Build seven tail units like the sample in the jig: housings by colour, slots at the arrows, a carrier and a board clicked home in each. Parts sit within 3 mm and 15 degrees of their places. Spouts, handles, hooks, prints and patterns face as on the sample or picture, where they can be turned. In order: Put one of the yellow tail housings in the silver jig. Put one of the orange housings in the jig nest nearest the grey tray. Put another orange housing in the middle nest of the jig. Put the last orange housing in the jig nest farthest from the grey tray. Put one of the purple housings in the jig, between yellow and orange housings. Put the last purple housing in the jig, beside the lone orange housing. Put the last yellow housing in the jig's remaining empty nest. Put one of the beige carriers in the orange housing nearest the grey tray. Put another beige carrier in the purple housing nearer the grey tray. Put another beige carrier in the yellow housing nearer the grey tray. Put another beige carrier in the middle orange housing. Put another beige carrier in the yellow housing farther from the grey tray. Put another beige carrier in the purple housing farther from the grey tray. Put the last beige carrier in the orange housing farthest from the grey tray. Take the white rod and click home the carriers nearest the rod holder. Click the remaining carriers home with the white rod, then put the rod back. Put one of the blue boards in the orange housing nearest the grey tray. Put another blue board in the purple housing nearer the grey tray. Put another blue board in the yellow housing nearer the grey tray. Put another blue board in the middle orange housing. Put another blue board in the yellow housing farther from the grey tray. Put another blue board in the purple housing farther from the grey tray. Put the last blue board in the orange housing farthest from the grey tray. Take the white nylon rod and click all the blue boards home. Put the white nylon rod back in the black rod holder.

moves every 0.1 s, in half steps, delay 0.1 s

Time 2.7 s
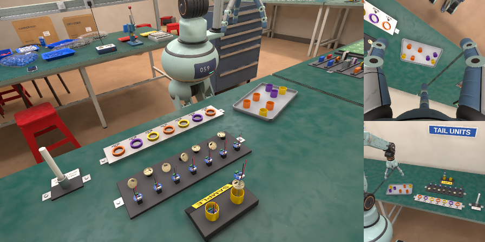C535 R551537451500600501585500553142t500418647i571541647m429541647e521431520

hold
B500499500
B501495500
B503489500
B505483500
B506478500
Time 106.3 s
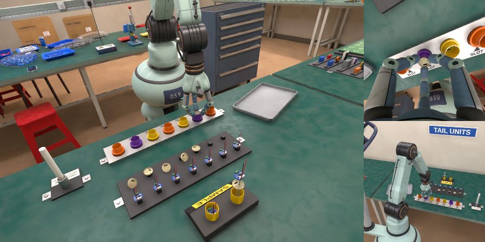C535 R506597405500600500408500539021t500481646i516509646m483509646e494462451

Rt500495500i504502500m496502500
R500508500m496502500
hold
Ri502501500
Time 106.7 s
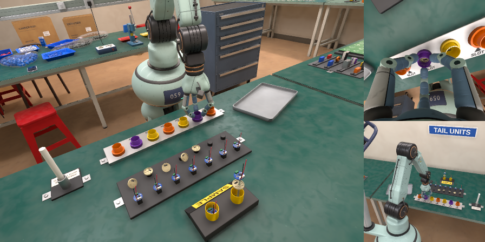C535 R506598405500600500408500539029t500477646i519510646m480511646e494462450

Rt500499500i502501500
Ri502501500m499501500
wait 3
R500484500
R499470496500498500500i500501500
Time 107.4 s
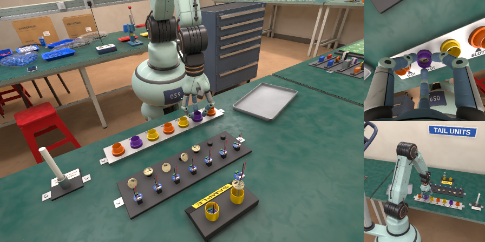C535 R506598405500600500408500539033t500475646i522512646m478512646e494462450

R499470480500488500500
R497478458500478500500
R494492432500468502500
R490502410500460502500
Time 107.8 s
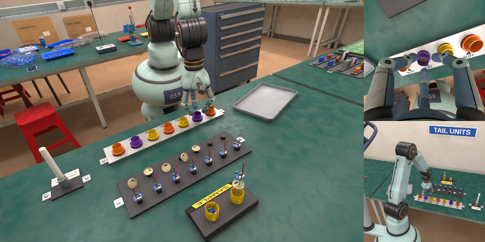C535 R505592401500600500405500531034t500475646i522513646m478512646e493461452

R490506396500454500500
R489504390498452500500
R490502398498454500500
R491502414498456500500
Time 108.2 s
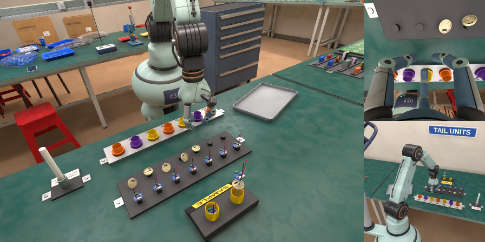C535 R503593379500600501400500499034t500475646i522513646m478512646e493469440

R493504436498460500500
R496504456498468500500
R498504476500482500500
hold
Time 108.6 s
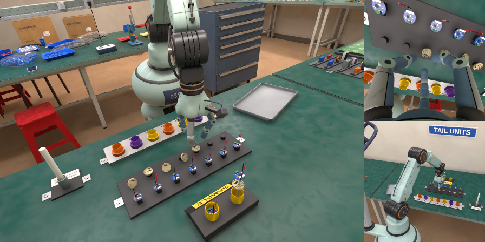C535 R502594364500600500405500469034t500475646i522513646m478512646e492477431

hold
hold
R502516500
R502530500
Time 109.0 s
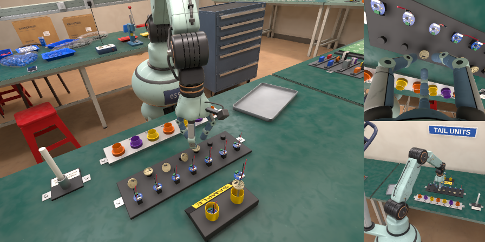C535 R502594363500600501406500467034t500475646i522513646m478512646e492477431

R502532500
R500526500
R500518500498500498500
R500510500
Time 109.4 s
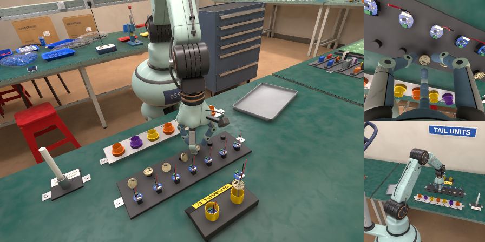C535 R502600363500600501405500467034t500475646i522513646m478512646e493481428

R500506502
hold
R500500500
Rt500504500i497498500m503498500
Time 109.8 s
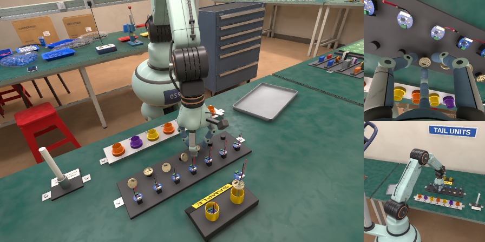C535 R502601363500600500406500467034t500475646i522513646m478512646e493481428

hold
Rt500504500
Rt500504500i497498500m503498500
Rt500504500i497498500m503498500
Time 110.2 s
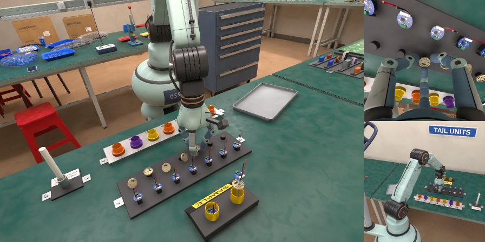C535 R502601363500600500406500467027t500480646i519511646m481511646e493481428

Rt500504500i497498500m503498500
Rt500504500i496498500m503498500
Rt500501500i499499500m501500500
Rt500501499i498499499m502499499
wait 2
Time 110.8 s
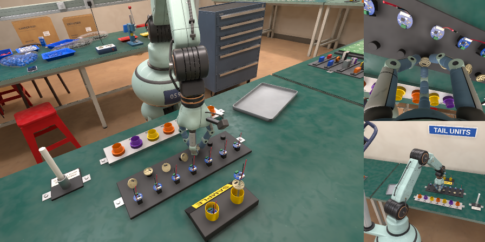C535 R502601363500600500406500467021t500483646i517510647m483510646e493481428

hold
R499486504
R496472511
R492468534500502500500
R486474561
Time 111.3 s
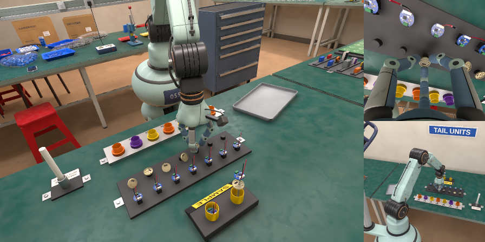C535 R502598364500600500406500467021t500483646i517510646m483510646e492479429

R479480587500504500500
R475484600
R475488600502504502500
R477494589502504502500
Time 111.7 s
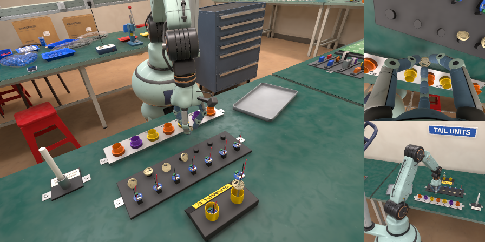C535 R497594381501600499405500470021t500483646i517510646m483510646e490468441

R482500570
R488504547500502500500
R494506523
hold
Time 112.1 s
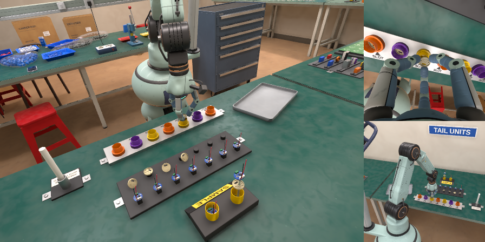C535 R493593397500600499404500472021t500483646i517510646m483510646e489461450

R500500500
hold
R500500500
R500508500502498500500
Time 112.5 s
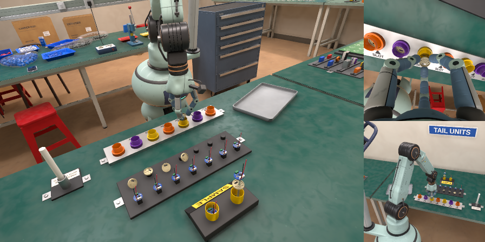C535 R493594398500600499404500472021t500483646i517510646m483510646e489461450

R500514500
R500514498500498500500
R500512500
R500510500
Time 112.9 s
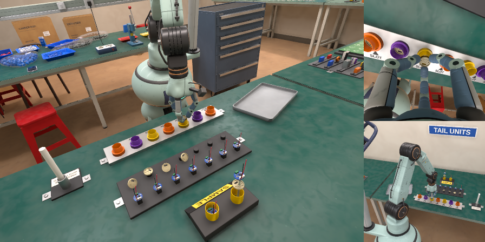C535 R493596398500600500404500471021t500483646i517510646m483510646e489462448

R500510500
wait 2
Rm501499500
R500508500t500501500i499500500
Rt500499500i501501500m499501500
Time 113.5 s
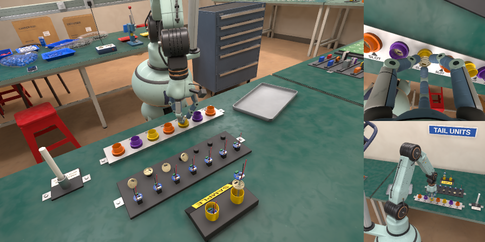C535 R493597398500600500404500471021t500483646i517510646m483509646e489463447

Rt500496500i503502500m497502500
Rt500495500i504502500m496503500
Rt500496500m497502500
Ri502501500
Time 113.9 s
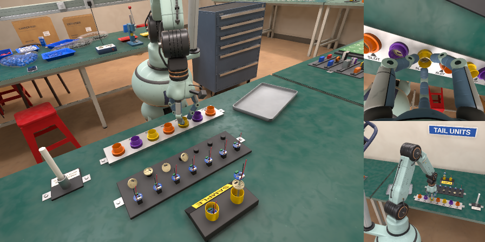C535 R493598398500600500404500471029t500479646i520512646m480511646e489463447

Rt500498500
Rt500498500
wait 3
R500484500
R499470496500496500500m500500501
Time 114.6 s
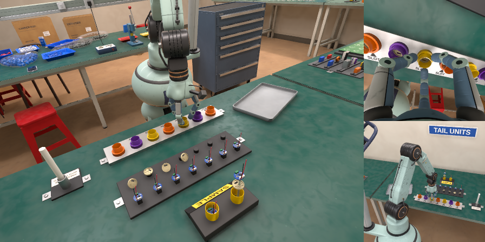C535 R493598398500600500404500470033t500476646i521512646m479512646e489463447

R500470480500482500500
R500480455500466500500
R498494431500448502500
R499502411500434502500
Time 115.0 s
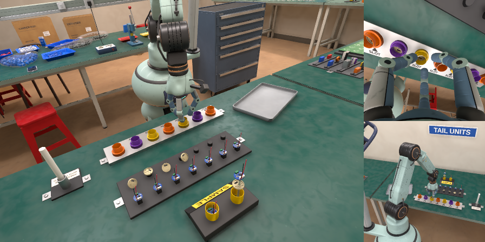C535 R493592393500600500409500458033t500476646i521512646m479512647e489463448

R498506395500424500500
R498506387500420500500
R498506395498422500500
R497504413498426500500
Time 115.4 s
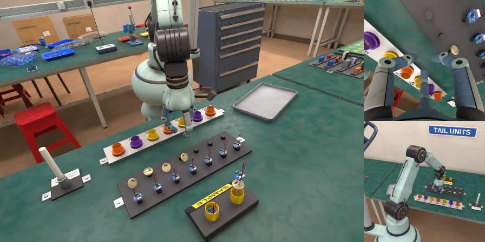C535 R493593368500600501450500413033t500476646i521512646m479512647e488475432

R499504435498434500500
R500506455498448500500
R500504476498470500500
hold
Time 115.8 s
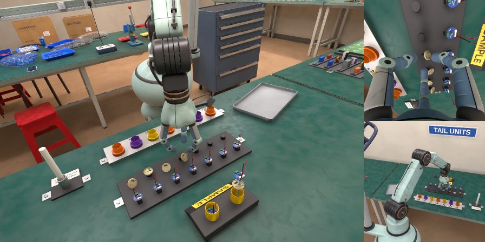C535 R492594356500600500489500401033t500476646i521512646m479512647e488481427

hold
hold
R494506503511500516500
R489512506521500529500
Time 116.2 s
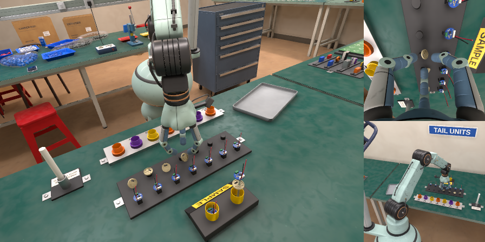C535 R492594355500600500494500400033t500476646i521512646m479512647e488481426

R491518506516502522500
R493520505
R491514508
R489508508
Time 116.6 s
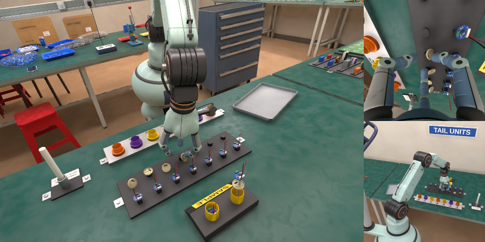C535 R490598357486598510492509401033t500476646i521512646m479512647e491487422

R489502508
R489500508
R487500508
R489500508i501500501
